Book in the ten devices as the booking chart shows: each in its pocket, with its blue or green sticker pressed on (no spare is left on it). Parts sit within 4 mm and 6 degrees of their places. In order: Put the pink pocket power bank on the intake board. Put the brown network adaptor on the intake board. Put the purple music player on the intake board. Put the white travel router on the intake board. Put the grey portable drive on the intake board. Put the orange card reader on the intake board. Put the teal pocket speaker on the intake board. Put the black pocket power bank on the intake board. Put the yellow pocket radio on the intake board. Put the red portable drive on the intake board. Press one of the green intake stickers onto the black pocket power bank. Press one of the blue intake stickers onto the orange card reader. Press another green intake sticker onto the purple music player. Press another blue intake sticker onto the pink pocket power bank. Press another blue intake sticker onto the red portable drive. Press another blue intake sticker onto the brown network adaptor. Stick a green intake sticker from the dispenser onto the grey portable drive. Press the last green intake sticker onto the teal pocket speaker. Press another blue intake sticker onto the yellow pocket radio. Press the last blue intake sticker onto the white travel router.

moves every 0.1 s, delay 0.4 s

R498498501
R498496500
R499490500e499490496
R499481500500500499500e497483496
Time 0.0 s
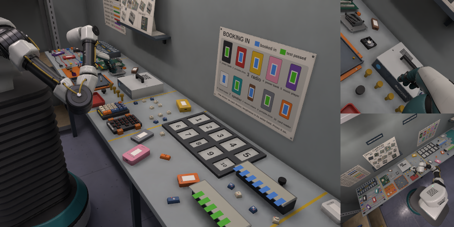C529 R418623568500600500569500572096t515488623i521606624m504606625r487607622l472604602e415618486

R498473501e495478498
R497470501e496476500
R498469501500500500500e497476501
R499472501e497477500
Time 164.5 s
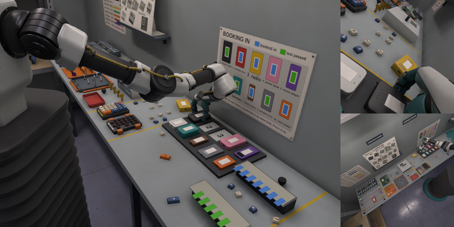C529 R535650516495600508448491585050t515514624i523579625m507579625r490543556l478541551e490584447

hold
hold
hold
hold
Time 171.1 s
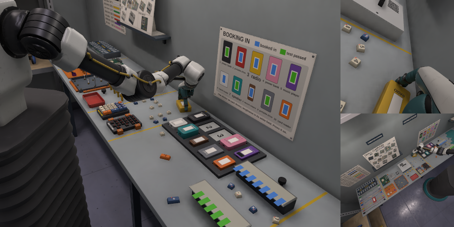C529 R518652547500600500480500598090t515494625i523597627m506601625r490540566l478539559e475593463

hold
Rt500507502i500502500m500498500
Rt501521503i499495501m500492500r500500498l501500498
Rt501534502i499488502m500486499r500500497
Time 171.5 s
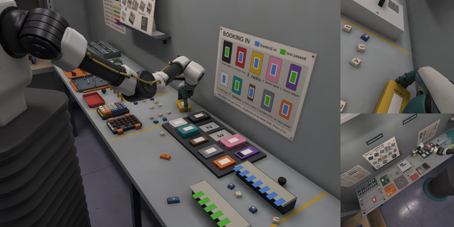C529 R518652547500600500480500598090t515493624i524599626m506596625r490540566l478539559e475593463

Rt501534501i499487502m500482498l501500497
R499491499i500487502m500479498r500500497
R499478499t500531500r500500497l500500498
R498465499500504500500r500500497l500500498
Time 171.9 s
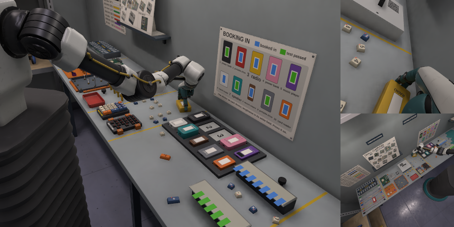C529 R518652547500600500480500598085t515497626i523598627m506596626r490540565l479539558e475593463

R495459500500510500500t499531500r500500497l500501498
R492464500500517500500
R489475501500524500500r500501497l500501498
R487487501500529500500
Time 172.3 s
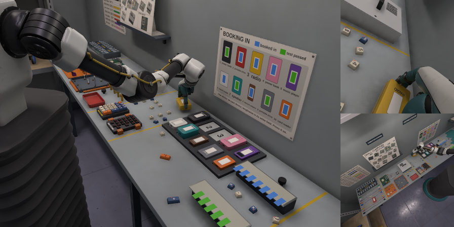C529 R518647547500600500480500598083t516498626i524597627m506596626r490540561l479539555e475593462

R487494502501531500500
R488497502501530500500i499488502r499501499l500501498
R489498501500529500500
R491497501500522500500
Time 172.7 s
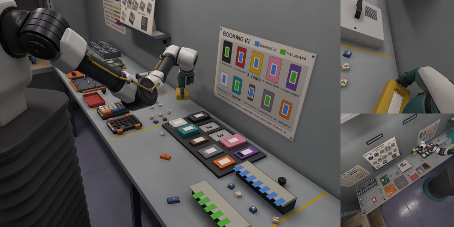C529 R515635547500600500506500600083t515498626i524597627m506596626r490540558l479540553e475597456

R495498500r500501499
hold
hold
hold
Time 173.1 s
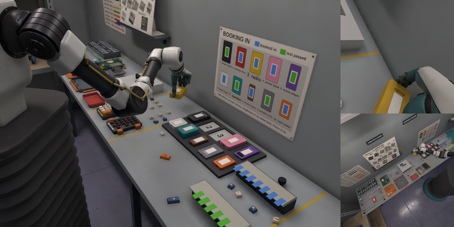C529 R511635548500600500545500589083t515498626i524597627m506596626r490541557l478541551e467604455

B500500499
B501501492
B503503479
B506505464
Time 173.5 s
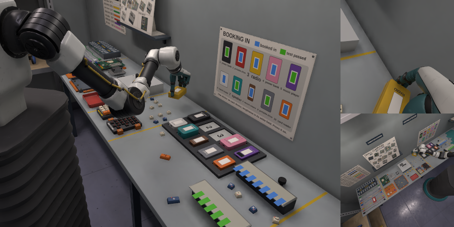C529 R511635548500600500549500587083t515498626i524597627m506596626r490542556l478542551e465605456

B508506451
B509507441
B510508433
B511508429
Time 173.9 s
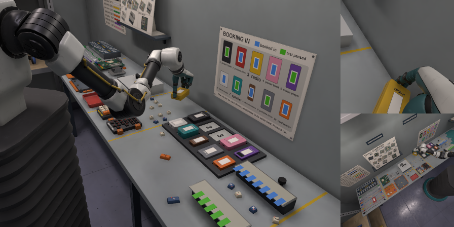C529 R515635543500600500553500585083t515498626i524597627m506596626r490542556l478542551e465605454

B512508429
Rt501530501r500501500 B511508432
B509507439
B508506449
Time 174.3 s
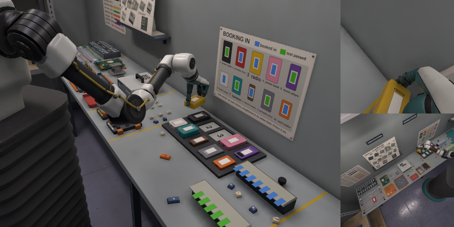C529 R532635521500600500568500574083t515498626i524597627m506596626r490542556l478542551e467605443

B506505461
B504503475
B501501489
hold
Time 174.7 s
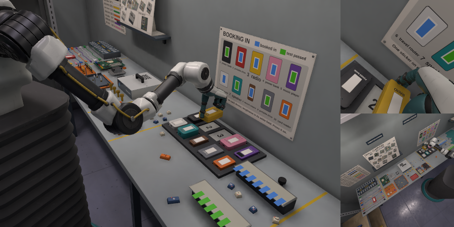C529 R545635494500600500581500559083t515498626i524597627m506596626r490543556l478542551e466605430

hold
hold
hold
R506500503497502495500
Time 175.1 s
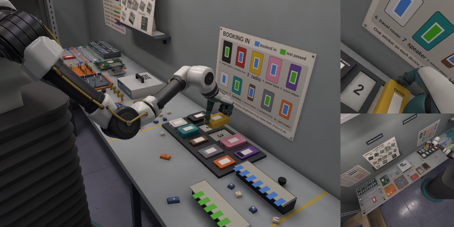C529 R548635484500600500584500554083t515498625i524596627m506595626r490543556l478542551e465605424

R514504505495503490500
R514511505494503490500
R510516504495502492500
R504519501
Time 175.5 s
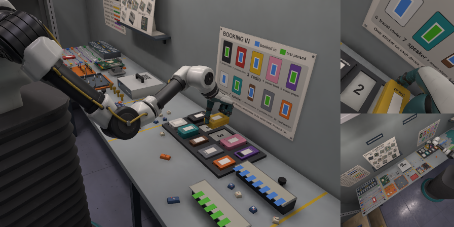C529 R548635484501600500584499553083t515498625i524596627m506595626r490543556l478542551e465605425

R501518500
R499513499500500499500
R498509500
R498506500
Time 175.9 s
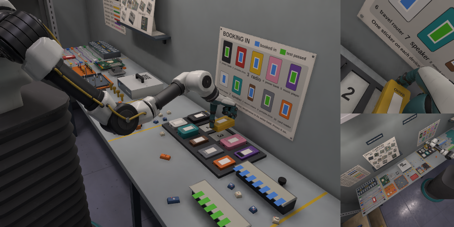C529 R554640486512599493586493551083t515498625i524596627m506595626r490543556l478542551e463605431

R498505500
R498503500
R497501500
R496499501
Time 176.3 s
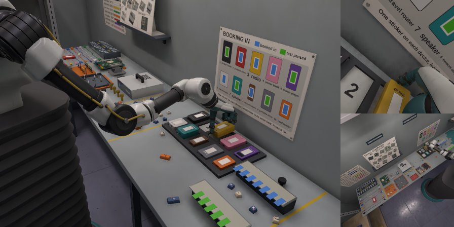C529 R554646486513599493586492551083t515498625i524596627m506595626r490543556l478542551e461606432

R495499501
R496499502499500502500
R498499501498500503500
R500499501499500505500
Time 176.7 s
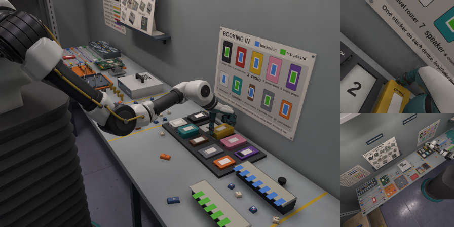C529 R554648486513599493586492551083t515498625i524596627m506595626r490543556l478542551e461607432

R500500500501501505500
R501500499504501506500
R501500498507500505500
R501500497507500505500
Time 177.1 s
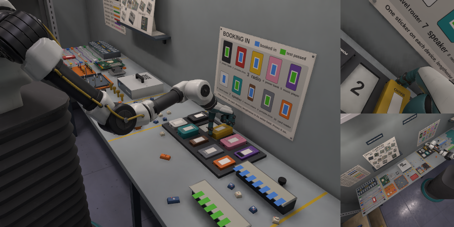C529 R553649486510599491586496551083t514498625i524596627m506595626r490543556l478542551e461606433

R501500496506500503500
Rt503530501m499480498
hold
hold
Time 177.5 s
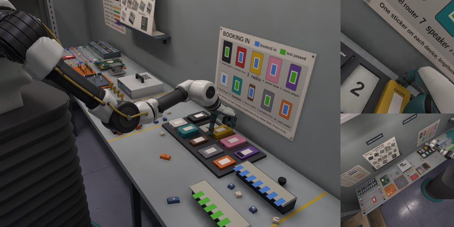C529 R554650486503600497586499550083t514498625i524596627m506595626r490543556l478542551e463604433

R499498500500500500500t501523501i500491501m500485499
Rt500508501i500497501m500495500
Rt500499500i500501500m500501500
Rt500497499i500503499m500503500
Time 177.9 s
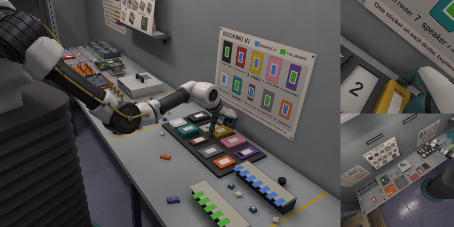C529 R554650486500600501586499550083t516498626i523596627m506595626r490543556l478542551e464604431

Rt500497500m500504500
hold
hold
hold
Ri500504499
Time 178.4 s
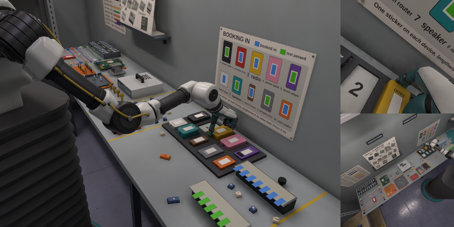C529 R554650486500600501586499550088t515494625i523598627m506597626r490543556l478542551e465604431

hold
Ri501504499
Ri500501500
Ri500499500m500503500r500500501l500500501
Rt500499500i500501500m500505500r500499502l500499504
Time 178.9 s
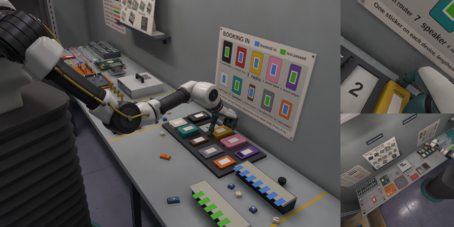C529 R554650486500600501586499550091t515492624i523598627m506600626r490543556l478542551e465604431

Rt500497499i500504499r500498506l501497504
Rr500499504l500499504
R498496500i500503499r500497504
R498485500r500498503l500500502
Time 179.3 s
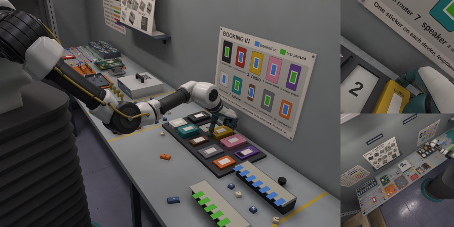C529 R554650486500600501586499550092t515493625i523599626m506601626r490543557l478542551e465604431

R497472501t500499500r500499503
R493461506499503500500r500500502l501500502
R486460514499507500500
R476469525499514500500r500501502l500500502
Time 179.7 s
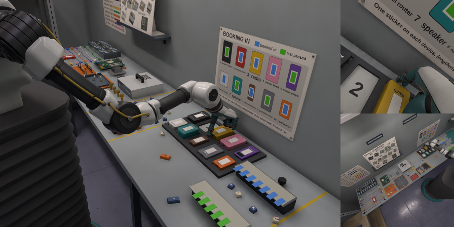C529 R554650486500600501586499550096t515490624i523603625m506604626r490540562l478540556e465604431

R468480533500520500500
R462488539500524500500
R461491541500526500500
R461492540500526500500l501500501
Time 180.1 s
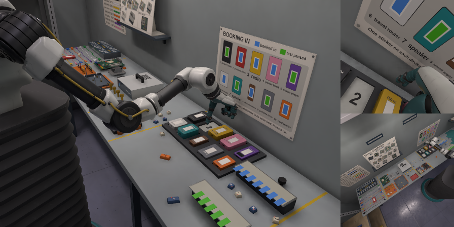C529 R551636489500600500589499545096t515489623i523602625m506605626r490539565l479540558e465603432

R463492539500525500500
R467492534499522500500
R474493527499518500500
R484496515500510500500
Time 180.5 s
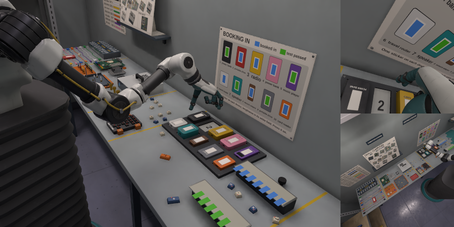C529 R536632504500600501599500513096t515489623i523602625m506605626r490540566l478539559e454605448

hold
hold
R499498499500500500500
R499498500
